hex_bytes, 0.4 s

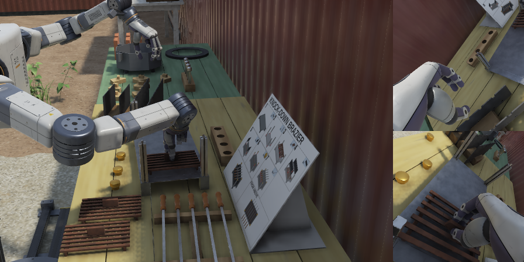R -89 645 1317, -2 100 3, -20 -3 98, 3, tips 14 38 124, 23 56 125, 6 56 125, -10 43 56, -22 42 51. L -194 439 1745, 0 100 0, -95 0 31, 37, tips 15 -21 125, 24 -73 126, 7 -73 125, -10 -40 66, -21 -40 59. Base. Camera 732, -1 39 92, 100 2 0

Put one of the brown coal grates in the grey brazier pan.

8067D18647DE801807FFF8008008008008008008008008008008008008008008008008008008008008009D7800800800800800800800800800800800800800800800800800800
